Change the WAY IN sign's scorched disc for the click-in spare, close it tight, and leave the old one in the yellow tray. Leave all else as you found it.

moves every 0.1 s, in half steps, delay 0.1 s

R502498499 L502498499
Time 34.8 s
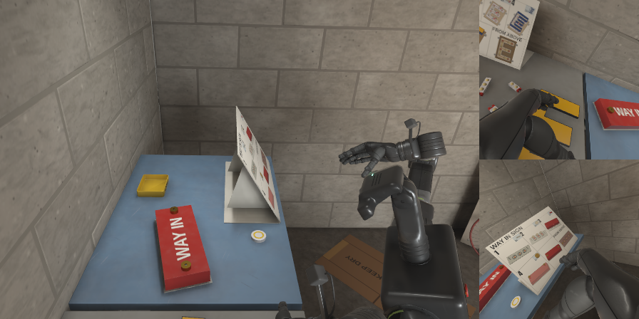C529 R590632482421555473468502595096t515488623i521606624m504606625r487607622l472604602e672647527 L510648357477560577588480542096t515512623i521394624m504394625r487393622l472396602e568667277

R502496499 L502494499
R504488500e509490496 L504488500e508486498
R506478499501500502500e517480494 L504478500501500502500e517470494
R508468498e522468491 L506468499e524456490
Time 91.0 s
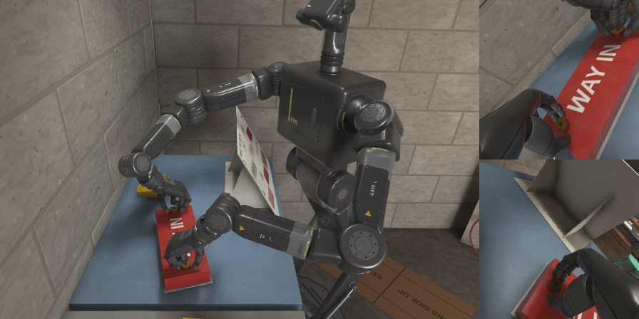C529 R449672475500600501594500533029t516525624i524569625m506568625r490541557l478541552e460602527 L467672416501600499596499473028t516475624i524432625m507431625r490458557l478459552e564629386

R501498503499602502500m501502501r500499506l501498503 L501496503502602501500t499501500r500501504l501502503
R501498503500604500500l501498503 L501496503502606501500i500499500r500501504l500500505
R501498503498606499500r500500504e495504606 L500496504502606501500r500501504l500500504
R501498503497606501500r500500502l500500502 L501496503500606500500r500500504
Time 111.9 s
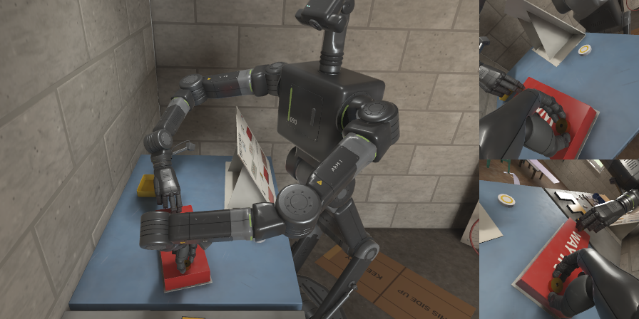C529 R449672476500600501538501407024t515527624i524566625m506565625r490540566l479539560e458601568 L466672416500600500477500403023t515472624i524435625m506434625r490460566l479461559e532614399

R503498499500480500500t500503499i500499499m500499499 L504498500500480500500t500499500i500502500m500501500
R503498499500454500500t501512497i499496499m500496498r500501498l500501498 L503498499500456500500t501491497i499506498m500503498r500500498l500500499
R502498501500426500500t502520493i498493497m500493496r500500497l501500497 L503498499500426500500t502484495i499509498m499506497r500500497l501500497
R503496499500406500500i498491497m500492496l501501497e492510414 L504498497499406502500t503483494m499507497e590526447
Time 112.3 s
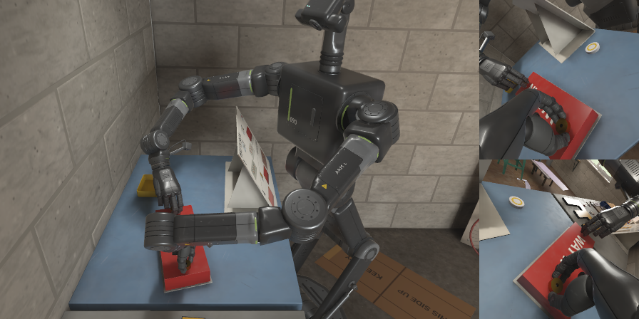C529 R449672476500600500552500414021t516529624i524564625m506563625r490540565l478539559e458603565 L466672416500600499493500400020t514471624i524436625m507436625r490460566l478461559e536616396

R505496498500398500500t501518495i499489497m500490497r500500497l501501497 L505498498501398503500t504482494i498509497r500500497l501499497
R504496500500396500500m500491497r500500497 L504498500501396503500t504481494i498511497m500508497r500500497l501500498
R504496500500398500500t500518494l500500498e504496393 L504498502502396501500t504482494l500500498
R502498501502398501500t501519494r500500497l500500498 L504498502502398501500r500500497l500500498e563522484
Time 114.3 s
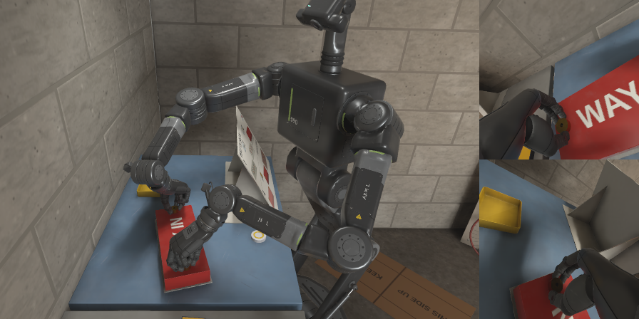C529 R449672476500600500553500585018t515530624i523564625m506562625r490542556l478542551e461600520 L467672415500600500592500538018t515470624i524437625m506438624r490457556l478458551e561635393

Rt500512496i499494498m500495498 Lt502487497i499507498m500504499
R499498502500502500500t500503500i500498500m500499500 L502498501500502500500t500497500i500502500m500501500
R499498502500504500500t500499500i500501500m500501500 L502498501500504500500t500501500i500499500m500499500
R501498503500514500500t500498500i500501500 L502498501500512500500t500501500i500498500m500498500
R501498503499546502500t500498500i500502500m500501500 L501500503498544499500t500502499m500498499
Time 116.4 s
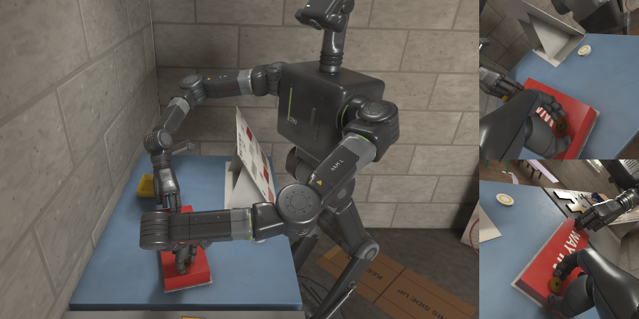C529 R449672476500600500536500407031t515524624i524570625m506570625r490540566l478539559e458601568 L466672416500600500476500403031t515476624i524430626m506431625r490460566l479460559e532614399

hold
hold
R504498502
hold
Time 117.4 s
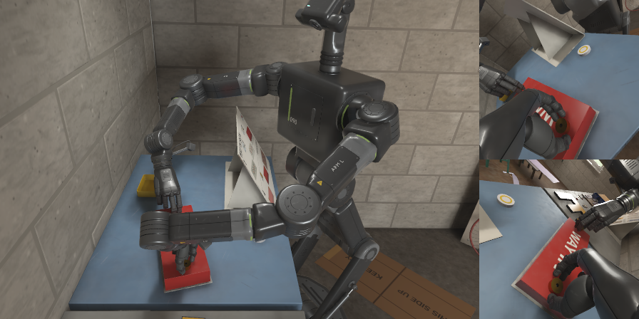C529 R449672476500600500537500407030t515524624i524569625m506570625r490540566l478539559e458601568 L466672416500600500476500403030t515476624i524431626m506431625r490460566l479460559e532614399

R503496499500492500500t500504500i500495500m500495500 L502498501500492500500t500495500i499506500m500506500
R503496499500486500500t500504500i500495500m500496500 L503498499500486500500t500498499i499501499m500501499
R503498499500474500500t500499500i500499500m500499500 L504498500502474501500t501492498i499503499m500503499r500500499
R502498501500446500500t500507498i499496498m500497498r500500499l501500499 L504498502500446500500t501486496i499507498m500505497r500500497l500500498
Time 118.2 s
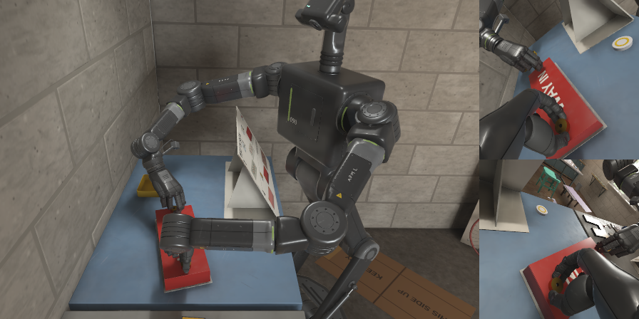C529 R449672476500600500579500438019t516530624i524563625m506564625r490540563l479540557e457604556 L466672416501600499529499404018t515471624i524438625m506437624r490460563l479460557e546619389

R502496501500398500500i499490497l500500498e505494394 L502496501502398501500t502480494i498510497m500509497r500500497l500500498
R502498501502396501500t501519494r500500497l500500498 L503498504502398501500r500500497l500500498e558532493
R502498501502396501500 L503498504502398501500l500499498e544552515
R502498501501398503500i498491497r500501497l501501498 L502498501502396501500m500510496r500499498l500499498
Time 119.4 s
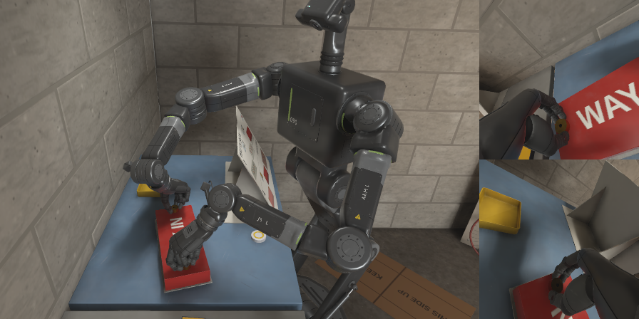C529 R449671476500600500553500585018t516530624i524563625m506563625r490542557l479542552e461600521 L467671416500600500592500539018t515470624i524438625m507436625r490458557l478458551e561636393

hold
hold
R501476510497510501500 L501484503
R503460520495522502500 L501468503499502502500
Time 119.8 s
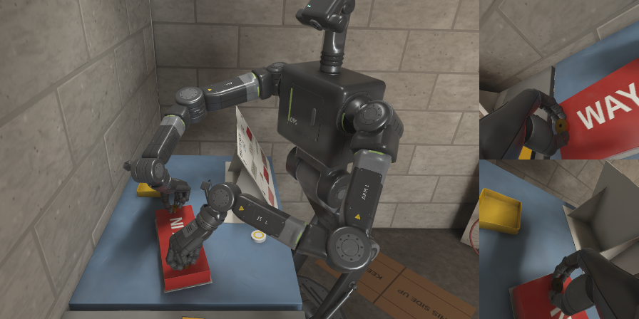C529 R449671476500600500553500585018t516530624i524563625m506563625r490542556l478542551e461599521 L467671416500600500592500539018t515470624i524438625m507436625r490458556l478458551e561635393

R503466540491542504500e473480574 L498450504495510504500
R506488556486558504500e474492602 L495440504494518506500
R507504567485568503500e480506621 L493432505491528509500
R507508567483572502500e489510629 L489426503488536514500
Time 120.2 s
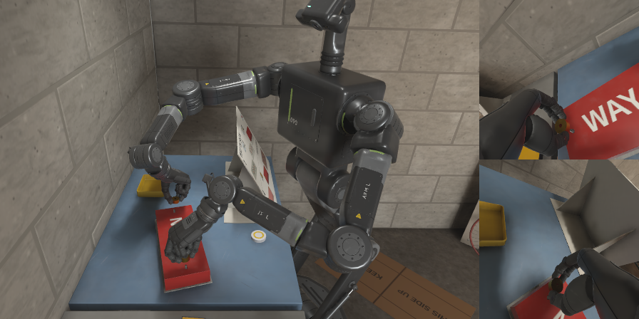C529 R450666482497600495572506569018t516530624i524563625m506563625r490542556l478542551e457596534 L466663416498600498594503533018t515470624i524438625m507436625r490458556l478458551e560633391

R508510566482572504500e499510632 L489426503485540515500
R509508564484572505500e510506633 L489426503487540516500
R510510565484572505500e520506631 L489426503487542516500
R510508562482570504500e529500627 L490428501487540516500
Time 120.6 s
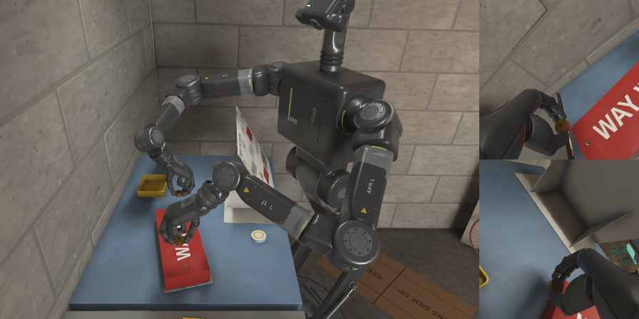C529 R451668494489599487596514526018t516530624i524563625m506563625r490542556l478542551e456598560 L463649416487599491599514507018t515470624i524438625m507436625r490458556l478458551e561626386

R510510562482570504500e538498623 L488428500487540516500
R507508563482572504500e548494622 L488426500487542516500
R510510562484572505500 L491426500487542516500
R509508559484570505500 L491428500487540516500
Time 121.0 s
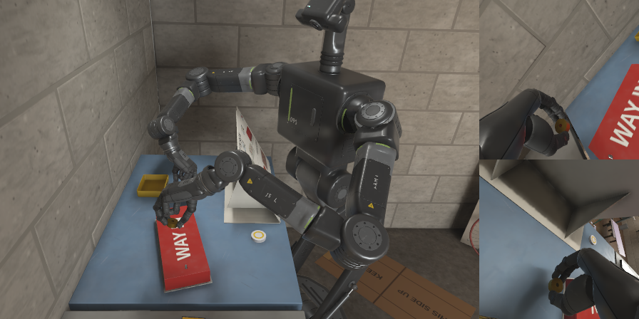C529 R452670506478596484595518476018t516530624i524563625m506563625r490542556l478542551e464598585 L460635416474596488595523478018t515470624i524438625m507436625r490458556l478458551e561619382

R510508558484568505500 L492436498487536516500t503481494r500499500
R508508557484566505500 L492442498488532514500
R508506548486554504500 L494454499493526510500
R506504535489540503500 L496466500494520506500
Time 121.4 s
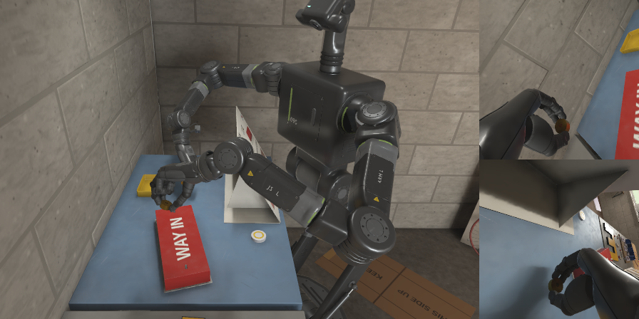C529 R453672518468594487573516433018t516530624i524563625m506563625r490542556l478542551e476595604 L457622416461591487583529453018t515470624i524438625m507437625r490457556l478458551e561613379

R504500518495522502500 L498480499
L501492498499504502500
R503498499
hold
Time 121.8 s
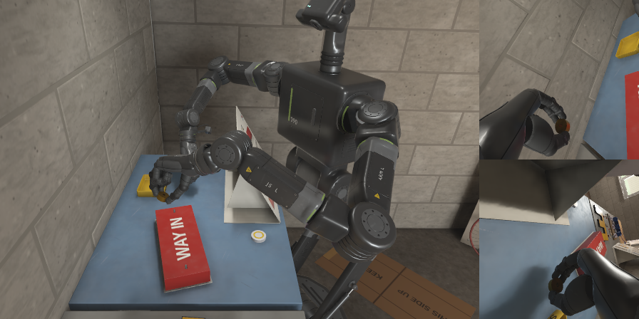C529 R453673523464593489559513420018t516530624i524563625m506563625r490542556l478542551e482593610 L456617417457590489578530445018t515470624i524438625m507437625r490457556l478458551e560611378

hold
hold
R498504499502500492500
R495508497507500483500
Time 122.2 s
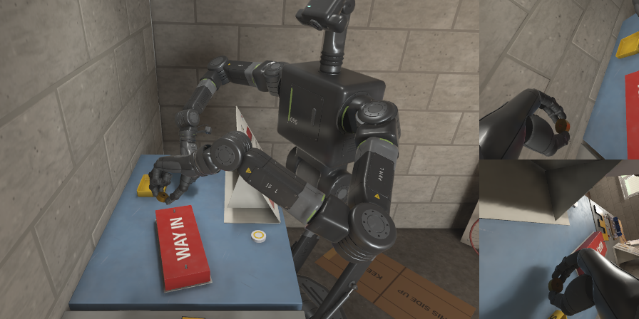C529 R453673523464593489559513420018t516530624i524563625m506563625r490542556l478542551e482593610 L456617416457590489578530445018t515470624i524438625m507437625r490457556l478458551e560611378

R491512495509500475500
R491514495509500471500
R490516497510500469500 Lt502481494m499510495
R490516497512500470500e469516460
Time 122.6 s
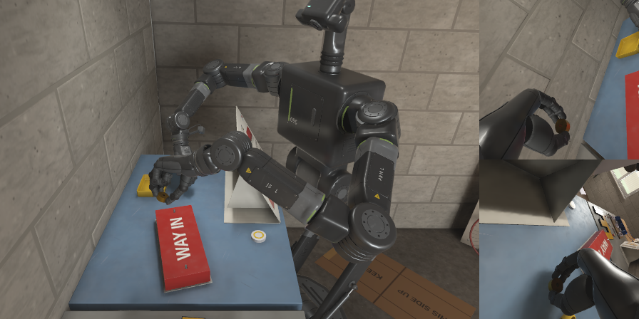C529 R452676522481598494561507421018t516530624i524563625m506563625r490542556l478542551e478596605 L456617416457590489578530445018t515470624i524438625m507437625r490457556l478458551e560611378

R491520495510500473500e470514459
R493524496507500479500
R497530496505500487500
R501532498
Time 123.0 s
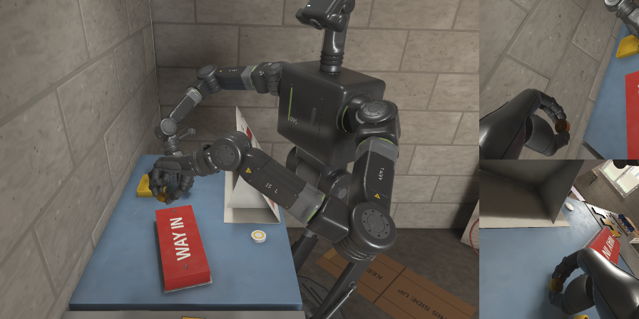C529 R451681522498600499561500421018t516530624i524563625m506563625r490542556l478542551e472599598 L456617416457590489578530445018t515470624i523438625m506437624r490457556l478458551e560611378

R502520501
hold
hold
hold
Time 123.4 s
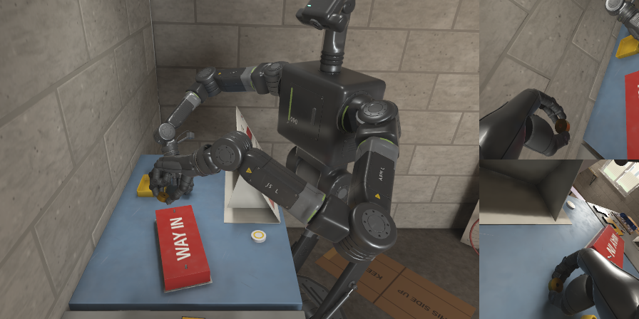C529 R451684522500600500561500421018t516530624i524563625m506564625r490542556l478542551e471601595 L456617416457590489578530445018t515470624i523438625m506437624r490457556l478458551e560611378

hold
R502498501 Lt500481494
hold
hold
hold
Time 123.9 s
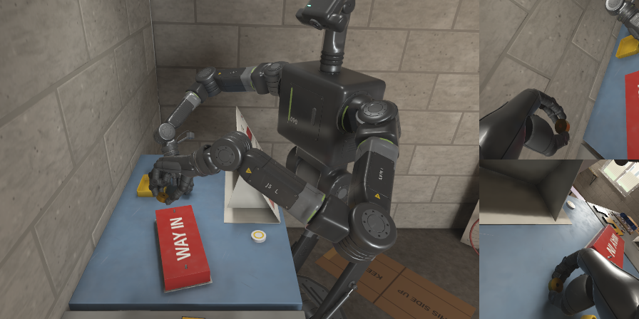C529 R451684522500600500561500421018t516530624i524563625m506564625r490542556l478542551e471601595 L456617416457590489578530445018t514471624i523438625m506437624r490457556l478458551e560611378

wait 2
R503498499
hold
Rt501514496i499494498m500493497r500501500
R503500499t500504499i500498499m500498499r500501500
Rt500499500i500501500m500501500r500499500
R502502501t500499500i500501500m500501500r500499500
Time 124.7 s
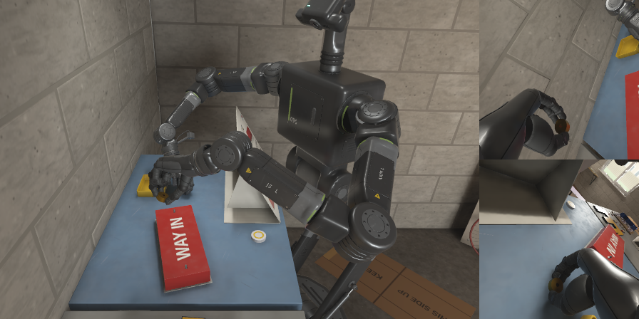C529 R451684522500600500561500421020t516529624i524563625m506564625r490543556l478542551e471601596 L456617416457590489578530445018t514471624i523438625m506437624r490457556l478458551e560611378

Rt500498500i500502500m500502500
Rt500497500i500503500m500502500
Rt500493500i500507500m500507500r500500502l500499501
Rt500487500i499513500m500512500r500500504l500498504
Rt500486500i499515500m500513500r500499503l501497504
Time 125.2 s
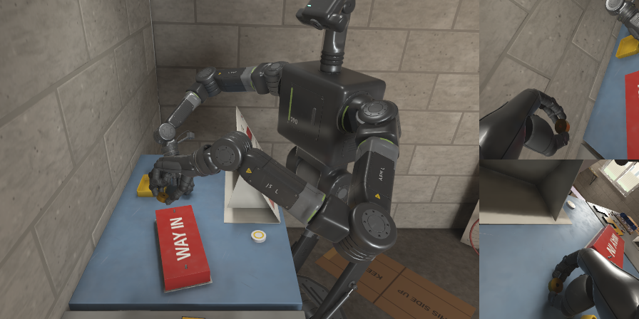C529 R450684522499600500561500421025t516527624i524566625m506567625r490542557l478542551e471601595 L456617416457590489578530445018t514471624i523438625m506437624r490457556l478458551e560611378

Rt499487500i499513500m500511500r500499506l501498505
Rt499493500l500500503
Rt500501501i500505501m500504501r499500504l500500503
Rt501512500i500498501m500498501l500500502
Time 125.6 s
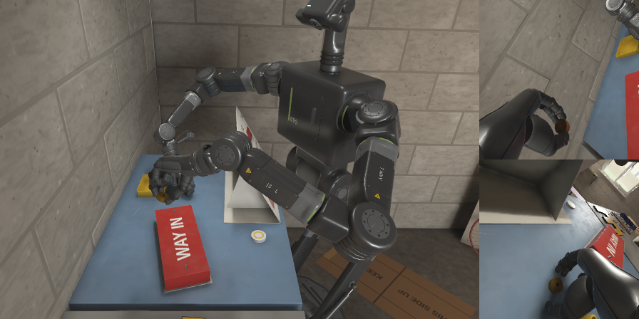C529 R450684522500600500561500421053t515512624i523580624m506580624r491540563l479539557e471601596 L456617416457590489578530445018t514471624i523438625m506437624r490457556l478458551e560611378

Rt501520498i500492500m500493499r500500499l501500500
Rt502525495i500488499m500489498r500500497l501500497
Ri500488499m500490498
Rt499487502i501501501m500502502r500500502l500500502
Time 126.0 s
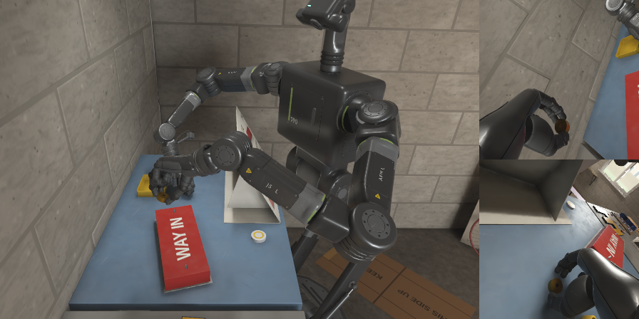C529 R451684522500600500561500421030t516530622i523575625m506574624r490541563l479539557e471601595 L456617416457590489578530445018t514471624i523438625m506437624r490457556l478458551e560611378

Rt498480504i501505501m500505502r500499503
R502494501t498480503i501507501m500506502r500500502
R504472500t500493501i501507501r500500502
R504446497500502500500t500499500m500502500l500500501
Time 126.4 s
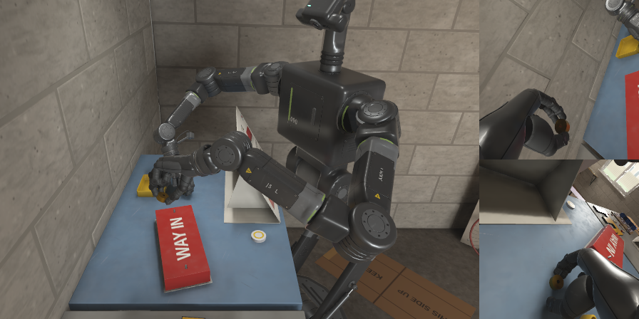C529 R450684522500600500561500421043t515517625i524575625m506575625r490540565l479539559e471601596 L456617416457590489578530445018t514471624i523438625m506437624r490457556l478458551e560611378

R503422495497504501500t500502500i500499500m500500499r500500501 L504496500
R505410491495508502500
R505398482492514502500m500499500
R504394475489518503500
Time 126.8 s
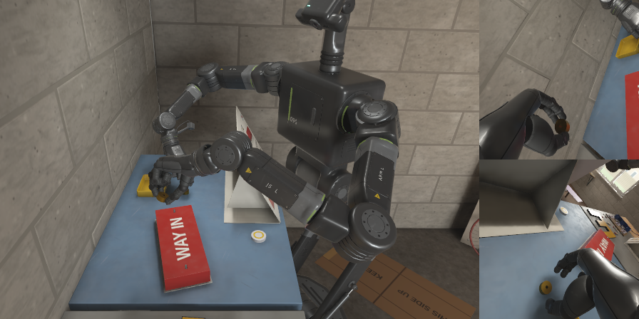C529 R451671521499600498559499419046t515517625i524577626m506577625r490540566l479539560e473597600 L456617416457590489578530445018t514471624i523438625m506437624r490457556l478458551e560611378

R506390467485522506500
R508388464485526508500e520464529
R509388462485528508500
R509388462483528507500
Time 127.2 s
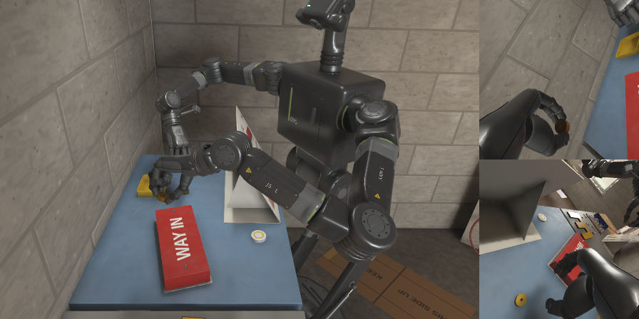C529 R451650515494599490547494412045t515517625i524577626m506576625r490540566l479539560e477590605 L456617416457590489578530445018t514471624i523438625m506437624r490457556l478458551e560611378

R509388462483526507500
R509388462483526507500
R509388462483526507500
R509388462483528507500
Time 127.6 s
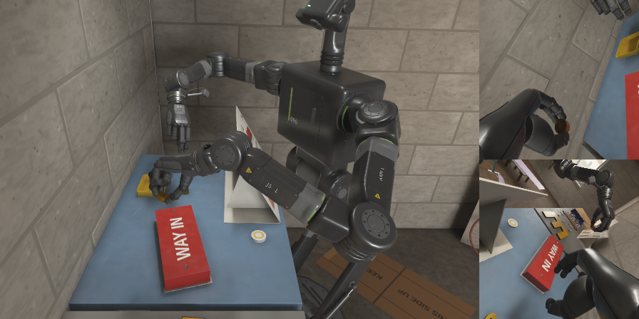C529 R452628507487597481531486406045t515517625i524577626m506576625r490540566l479539560e479586608 L456617416457590489578530445018t514471624i523438625m506437624r490457556l478458551e560611378

R510390457483530507500
R511394451484534505500e486474483
R515400440483542502500
R515416431484550500500
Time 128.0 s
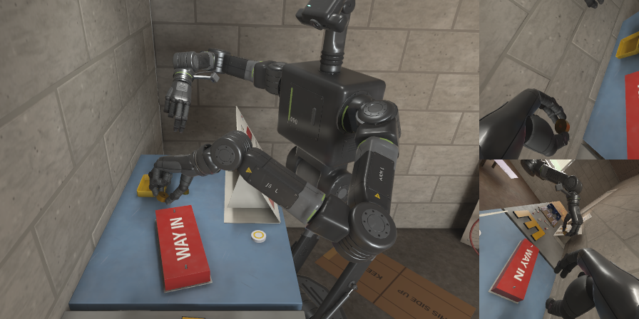C529 R453607498478594474512476404045t515517625i524577626m506576625r490540566l479539560e478582607 L456617417457590489578530445018t514471624i523438625m506437624r490457556l478458551e560611378

R516452420488556498500
R514482412489560494500e430486398
R513520409492562489500e426498376
R511550408495564484500e429512354
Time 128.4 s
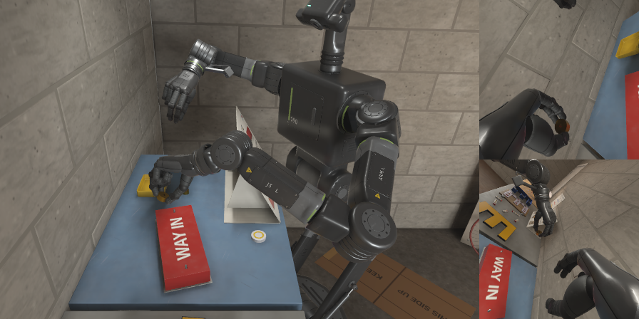C529 R455596484470592476477468408045t515517625i524577626m506576625r490540566l479539560e468577594 L456617417457590489578530445018t514471624i523438625m506437624r490457556l478458551e560610378

R509576416498558483500e445520354
R509590425501552482500e460532360
R509598437502548483500e475540375
R509604441503544481500e486548383
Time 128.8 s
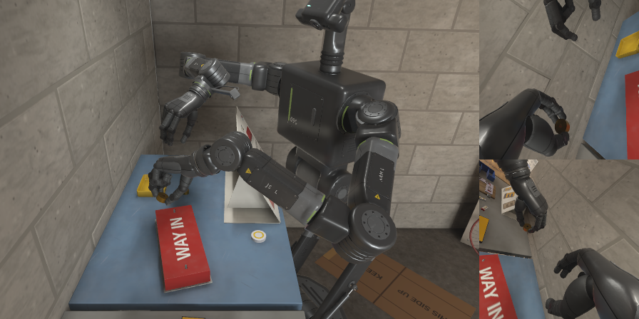C529 R456609467472595485441471425045t515517625i524577626m506576625r490540566l479539560e456580567 L456618416457590489578530445018t514471624i523438625m506437624r490457556l478458551e560611378

R506606447503540481500e496552398 Lt503481494i499509497
R505606448503536481500e504556409
R505606453505534482500e510560419
R503606456505532482500e516560424
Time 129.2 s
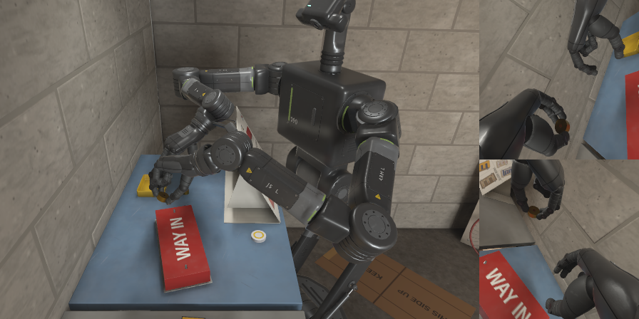C529 R457629456482598493419482445045t515517625i524577626m506576625r490540566l479539560e454590546 L456617416457590489578530445018t515471624i524438625m506437624r490457556l478458551e560610378

R505604457503532481500e520562434
R504604459503530481500e524560440
R505588466503524486500e523550449
R502566476501518489500e520536463
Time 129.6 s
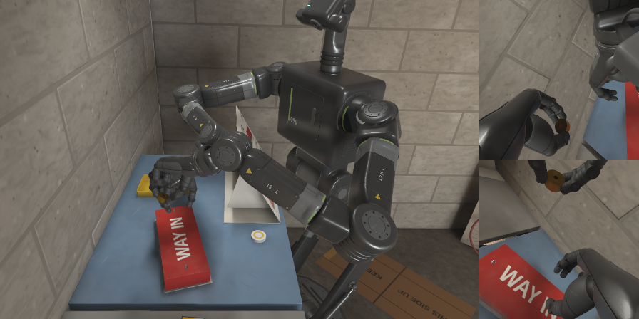C529 R458651447495600499407495463045t515517625i524577626m506576625r490540566l479539560e458602532 L456617416457590489578530445018t515471624i524438625m506437624r490457556l478458551e561611378

R502536488501512494500
R501514498
hold
hold
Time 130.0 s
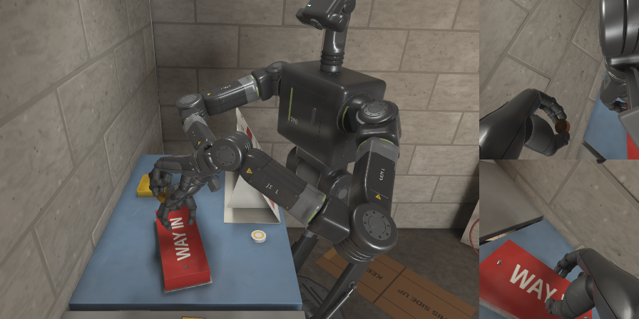C529 R459660443500600501404500472045t515517625i524577626m506576625r490540566l479539560e461607526 L456617416457590489578530445018t515471624i524438625m506437624r490457556l478458551e561610378

hold
Lt501481494
hold
R499496502
hold
